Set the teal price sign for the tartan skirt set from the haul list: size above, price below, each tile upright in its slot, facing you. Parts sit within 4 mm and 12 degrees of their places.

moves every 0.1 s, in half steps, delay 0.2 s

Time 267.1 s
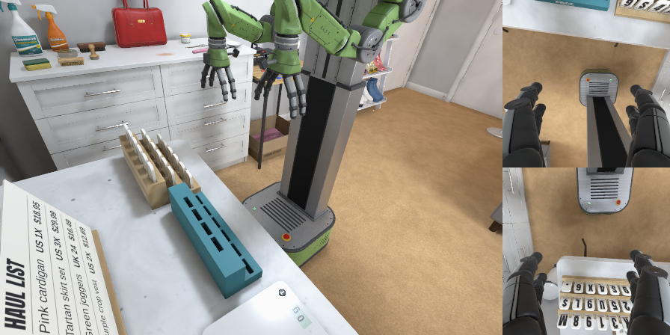C537 R474591492500600500565500424126t518426647i518574647m482574647r482426647e524547548 L524576432500600500435500576126t518574647i518426647m482426647r482574647e586540469

hold
R500500502 B500504500
B500514500
R502498500 L504500499 B500529500
B500542500
R512496489 B500551500
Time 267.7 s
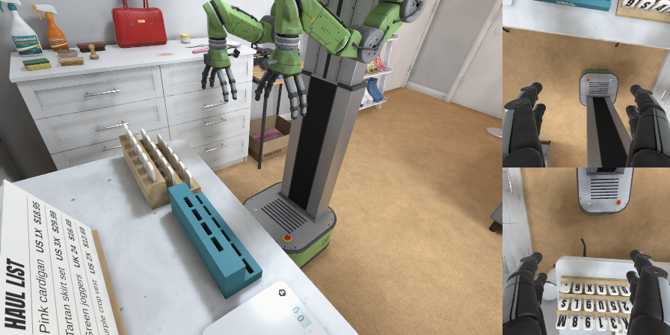C537 R476592490501600500565499424126t518426647i518574647m482574647r482426647e527547544 L526575429501600499435501576126t518574647i518426647m482426647r482574647e589540465

B500554499
B500553499
B500547499
L492496510 B500537500
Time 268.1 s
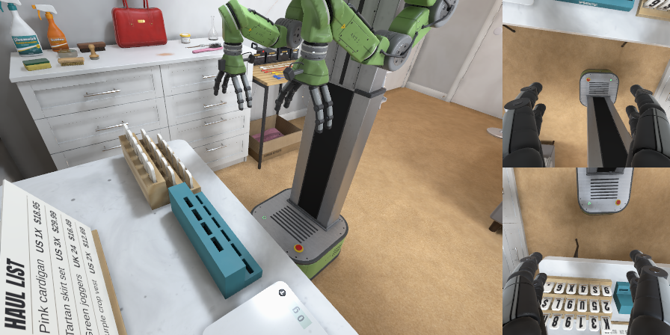C537 R492591471500600501565501424126t518426647i518574647m482574647r482426647e541547527 L542576410500600500435500576126t518574647i518426647m482426647r482574647e603540449

B500524500
hold
hold
hold
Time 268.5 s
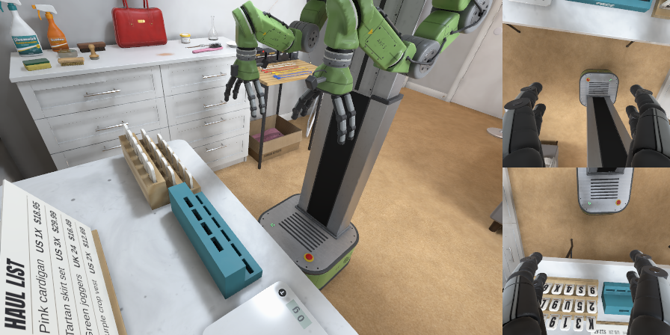C537 R499591463500600501565501424126t518426647i518574647m482574647r482426647e549547519 L549576402500600500436500576126t518574647i518426647m482426647r482574647e610540440

hold
hold
hold
hold
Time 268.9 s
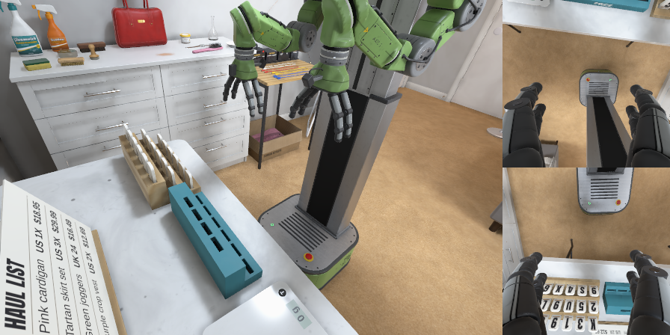C537 R497591465500600500565500424126t518426647i518574647m482574647r482426647e548547519 L547575404500600500436500576126t518574647i518426647m482426647r482574647e610540441

hold
hold
hold
Rt500504499i500499499m500499499r500501499
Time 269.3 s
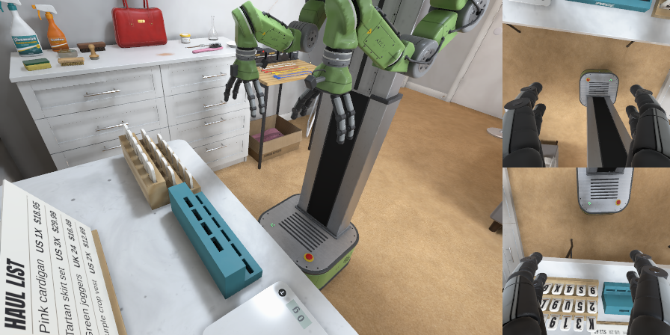C537 R498591463500600500565500424126t518426647i518574647m482574647r482426647e548547519 L548576403500600500436500576126t518574647i518426647m482426647r482574647e610540441

Rt500508502i500490503m500490503r500510503
Rt500519505i500480505m500480505r500520505
Rt500521505i500480505m500480505r500520505
Ri500479504m500479504r500517503
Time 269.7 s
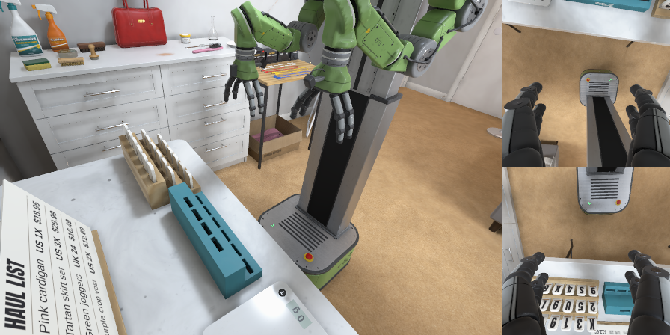C537 R498591464500600500565500424115t518435649i518566649m482566649r482434649e548547519 L548575403500600500436500576126t518574647i518426647m482426647r482574647e610540441

Rt500510501i500479502m500479502r500512501
Rt500507500i500479501m500479501r500509500
Rt500507498i500480499m500480499r500507499
Rt500508498i500480498m500480498r500506499
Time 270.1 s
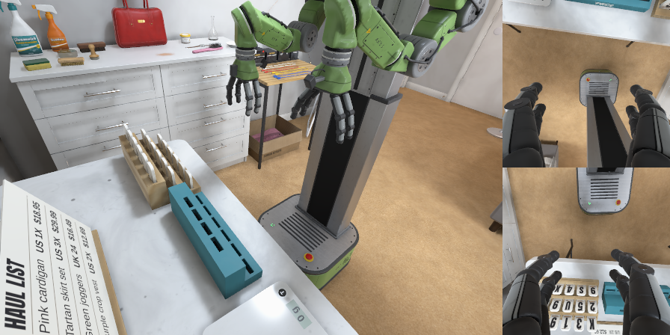C537 R498591464500600500565500424067t518454652i518537653m482537653r482454652e548547519 L548576403500600500436500576126t518574647i518426647m482426647r482574647e610540441

Rt500510497i500480497m500480497r500506499
Rt500511496i500480495m500480495r500506498
Rt500508497i500481494m500481494r500506498
Ri500484494m500484494r500505498
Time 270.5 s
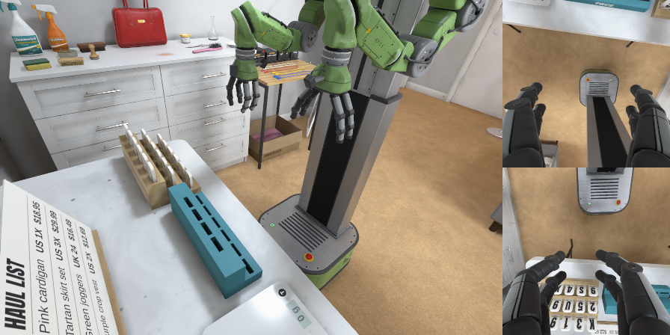C537 R498591464500600500565500424035t518465648i518516650m482516650r482460650e548547519 L548576403500600500436500576126t518574647i518426647m482426647r482574647e610540441

Ri500488494m500488494r500505498
Ri500492495m500492495r500505498
R502498501i500495495m500495495
Ri500496495m500496495
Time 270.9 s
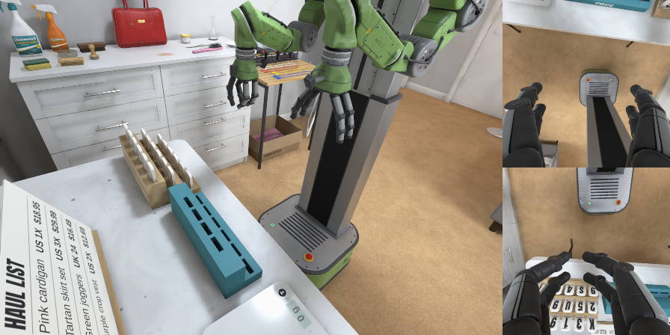C537 R498591464500600500565500424015t518469647i518500643m482500643r482467648e548547519 L548576403500600500436500576126t518574647i518426647m482426647r482574647e610540441

Ri500496495m500496495
Ri500496495m500496495
hold
R494498501 L500498498
R484494502 L499498494500498500500
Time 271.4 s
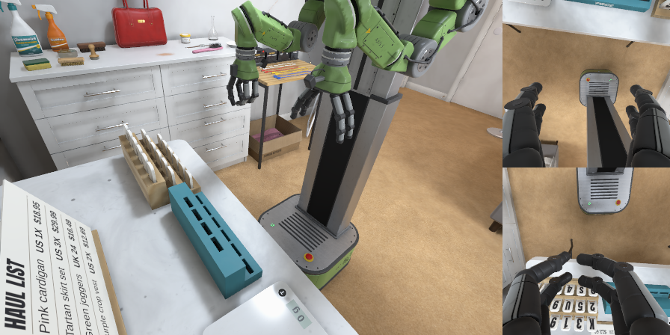C537 R498591464500600500565500424009t518469647i518494635m482494635r482469647e548547519 L548576403500600500436500576126t518574647i518426647m482426647r482574647e610540441

R466488503500496502500 L495498487498496500500
R441482505500488502500 L490496478497494503500
R423476505501480504500 L485494467495492503500
R415474507500472508500 L482492455495490503500
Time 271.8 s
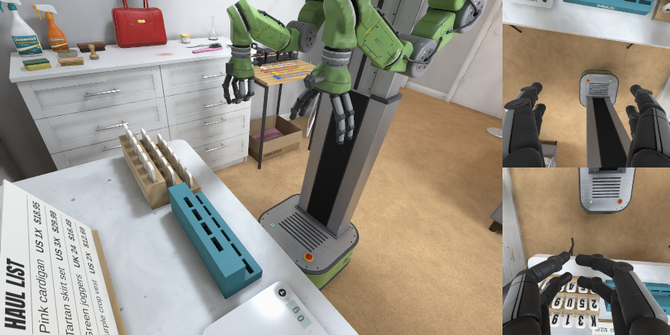C537 R489588465499600500569501427008t518469647i518493635m482493635r482469647e545546516 L547575400499600499433500574126t518574647i518426647m482426647r482574647e608540439

R417474507501464510500 L482492445493488504500
R427476506501462510500 L484490436493486506500
R436478506501462512500e468498479 L487488431491484506500
R442480507501462512500e474494486 L492488430491484506500
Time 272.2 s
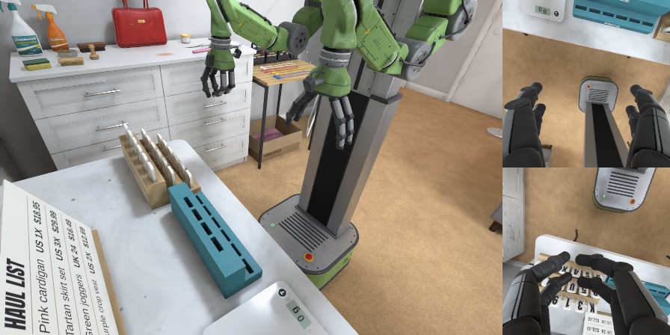C537 R474584466494600500583505444008t518469647i518493635m482493635r482469647e536547509 L543574389497600495428501569126t518574647i518426647m482426647r482574647e602542435

R446480506501462512500 L501488430489484507500
R448480505501462510500 L507488428489482507500
R450480505501464510500 L511486429489482507500e488500476
R450482505501464510500 L515488430489482507500
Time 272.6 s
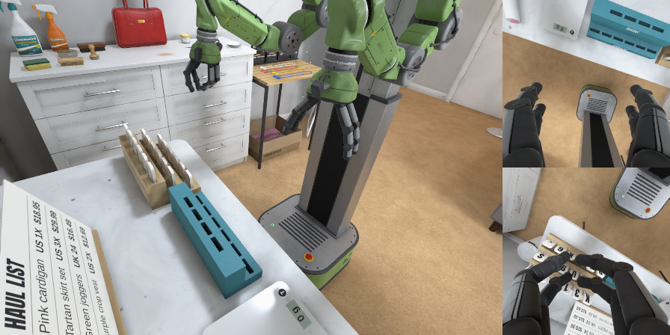C537 R462580466488599498594511468008t518469647i518493635m482493635r482469647e530547506 L542571374493599488420502560126t518574647i518426647m482426647r482574647e596544429

R452484506501464512500 L522488432489482505500
R452484506501464510500 L529486435489482505500e498498482
R454484506501464510500 L535486435489482507500
R454482506501466510500 L540486438489482507500
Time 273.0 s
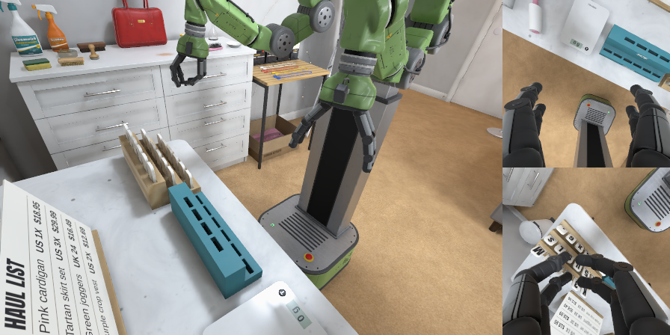C537 R451577467482598495598518493008t518469647i518493635m482493635r482469647e524548504 L546569359492598481413502549126t518574647i518426647m482426647r482574647e595543424

R454482506502466510500 L545486441489482507500
R454484506502468510500 L550488446489482507500
R456484505500470508500 L553488449489480505500
R456484505500472508500 L557488455489480505500
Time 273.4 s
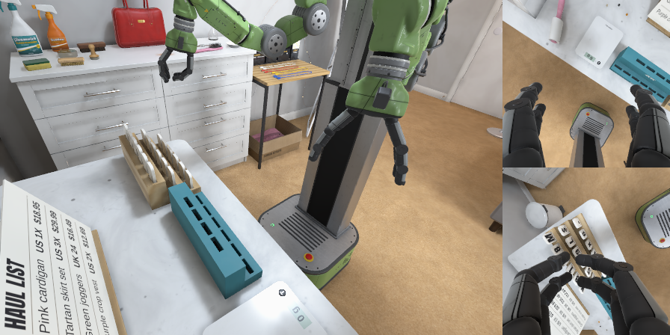C537 R440574468477597490595524520008t518469647i518493635m482493635r482469647e517549502 L556566345489595472406500535126t518574647i518426647m482426647r482574647e596544421

R454484506500472508500 L560486460489482507500
R454484507500474508500 L565486463489482507500
R454484507500476506500 L566488467491482504500
R452482506500476506500 L567488471491482504500
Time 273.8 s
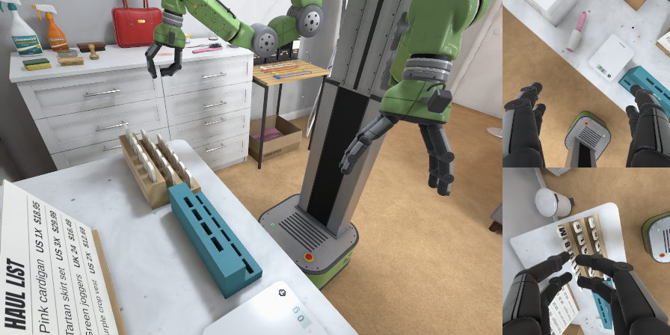C537 R430570469475596486588528538008t518469647i518493635m482493635r482469647e510548502 L568564336489593464403498522126t518574647i518426647m482426647r482574647e599546419

R450482505500478506500 L566488475491482504500
R448482505501482506500 L561490480491482504500
R452484506501486506500 L554490486491486504500
R458484505499490504500 L547492490493488504500
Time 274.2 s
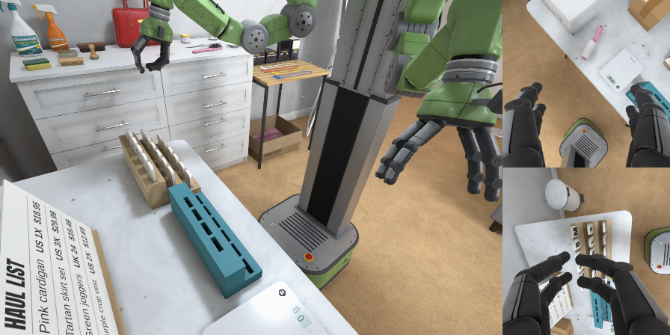C537 R419567469475595483580531551008t518469647i518493635m482493635r482469647e501545501 L581562331491590457401495510126t518574647i518426647m482426647r482574647e602548419

R466488504 L542494494495490503500
R472488503500498502500 L534494496497492503500
R478490503500498502500 L524496498498494500500
R486492503 L516496498498496500500
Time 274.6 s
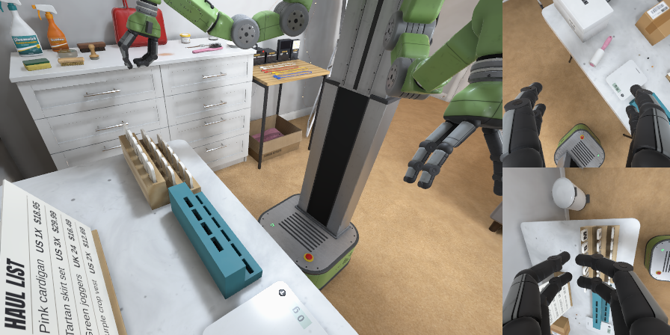C537 R412565470474595482578532554008t518469647i518493635m482493635r482469647e494541501 L588560329491588454400492504126t518574647i518426647m482426647r482574647e605549420

R494496501 L508498500
R499498502
hold
R502498501
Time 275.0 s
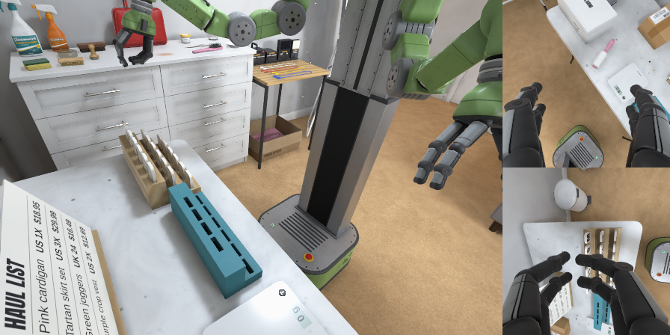C537 R410565470474595481578532554008t518469647i518493635m482493635r482469647e493540501 L590560329492588453400492503126t518574647i518426647m482426647r482574647e605550420

hold
hold
L502498501
L505498503
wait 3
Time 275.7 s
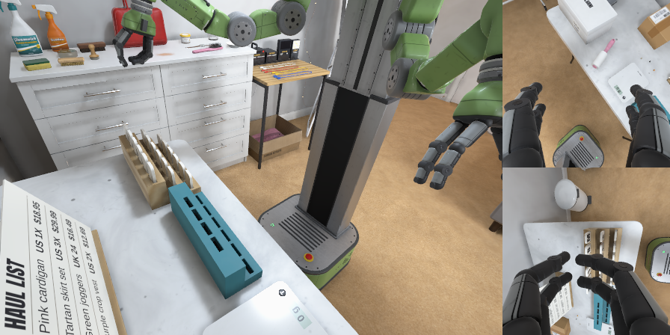C537 R410565470474595481578532554008t518469647i518493635m482493635r482469647e493540501 L590560329492588453400493503126t518574647i518426647m482426647r482574647e605550420

R502502501 L502502500
R502510501 L502510500
R502522501e498524499 L502522501e500524498
R502534501e498540499 L502534501e500540498
R502544501e498548499 L500546502e500550498
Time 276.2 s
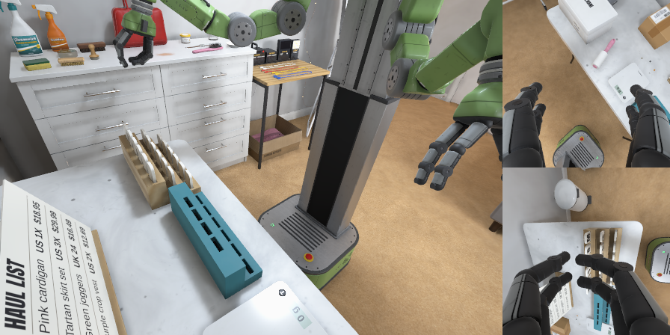C537 R410567470474595481578532554008t518469647i518493635m482493635r482469647e493542501 L590562329492588453400493503126t518574647i518426647m482426647r482574647e605551421

R500550500e500550500 L500552502e500550500
R500558502e502554500 L502558501e499554504
R502554501e502552500 L502554501e500552502
R502548501e500548500 L502548501e500550500
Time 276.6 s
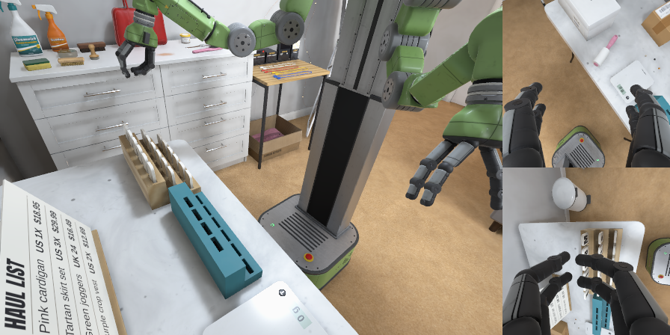C537 R410578470474595481578532554008t518469647i518493635m482493635r482469647e493553501 L590573329492588453400493503126t518574647i518426647m482426647r482574647e605562421

R502544501e500546498 L502544501e500548498
R502542501e498546499 L502542501e500546498
R502546501e500548498 L500546502e500548500
R500546502e500548498 L500546502e500548498
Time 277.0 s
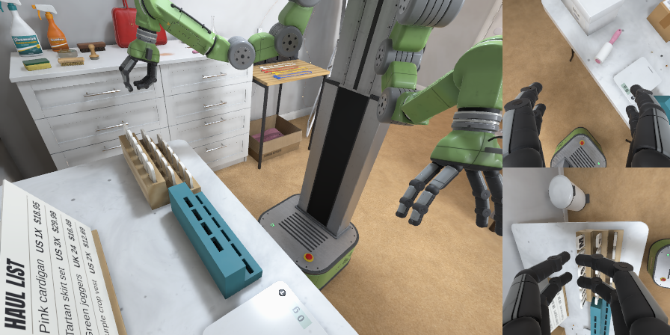C537 R410588470474595481578532554008t518469647i518493635m482493635r482469647e493563501 L590583329492588453400492503126t518574647i518426647m482426647r482574647e605572421

R500546502e500548498 L502548500e500548498
R502544501e500546498 L502546500e500546498
R502544501e500546498 L502544501e500546500
R502544501e500546498 L500544502e500546500
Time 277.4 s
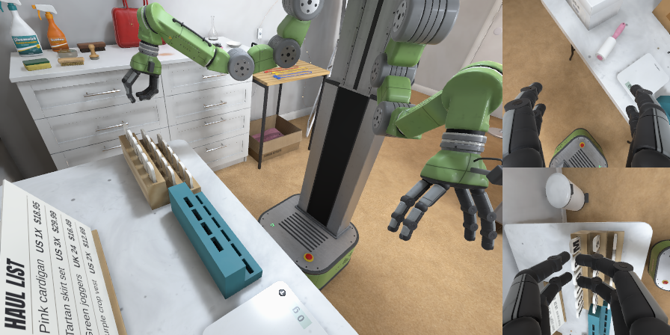C537 R410598470474595481578532554008t518469647i518493635m482493635r482469647e493573501 L590593329492588453400493503126t518574647i518426647m482426647r482574647e605582421

R502544501e500546498 L502544501e500546500
R502540500e500542498 L502542501e500544498
R502532500e498538499 L502532501e499538496
R500518502e496526499 L500520502e499528494
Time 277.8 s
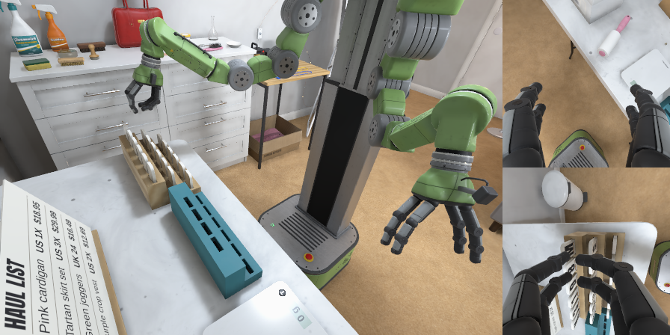C537 R410606470474595481578532554008t518469647i518493635m482493635r482469647e493582501 L590601329492588453400492503126t518574647i518426647m482426647r482574647e605591421

R500506502 Le499514494
hold
hold
hold
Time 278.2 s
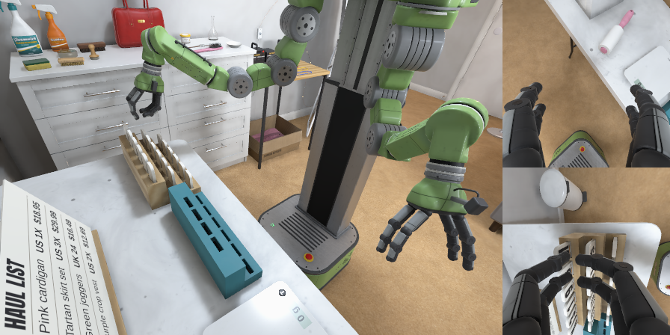C537 R410609470474595481578532554008t518469647i518493635m482493635r482469647e492586501 L590605329492588453400492503126t518574647i518426647m482426647r482574647e605595420

R502502501
R502510501 L502500500
R502522501
R504538501500500502500
R504550501
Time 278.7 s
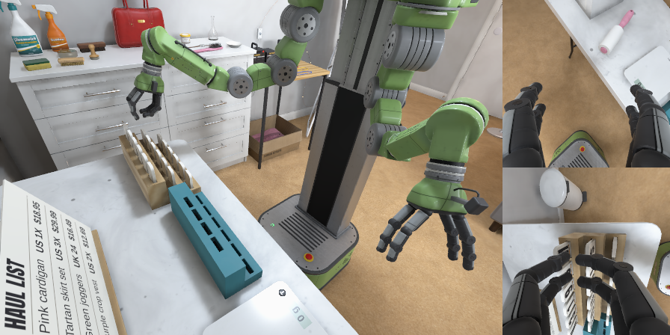C537 R410612470474595481578532554008t518469647i518493635m482493635r482469647e493587501 L590605329492588453400492503126t518574647i518426647m482426647r482574647e605595420

R504558501
R502556501
R500548500
R500538500
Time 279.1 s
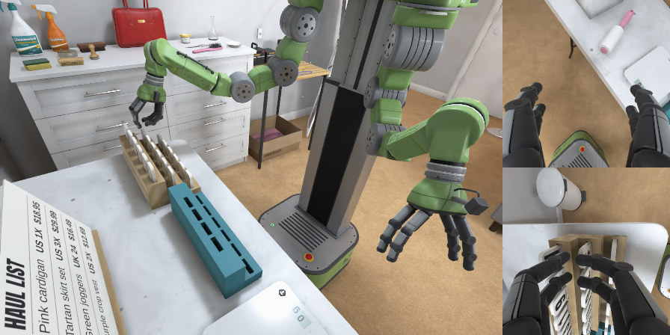C537 R411621470473595482577532554008t518469647i518493635m482493635r482469647e496592502 L590605329492588453400492503126t518574647i518426647m482426647r482574647e605595420

R500524500
R502514501
hold
hold
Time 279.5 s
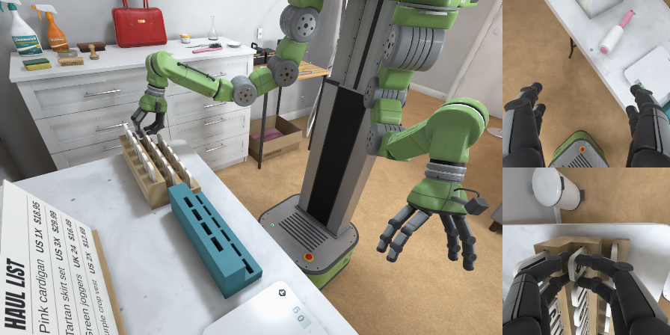C537 R410629470473595482577532554008t518469647i518493635m482493635r482469647e497595502 L590605329492588453400493503126t518574647i518426647m482426647r482574647e605595420

hold
Rt500503500i500499498m500499498r500503500
hold
Rt500503501
Rt500503501i500499500m500499500r500503501
Rt500504500r500503500
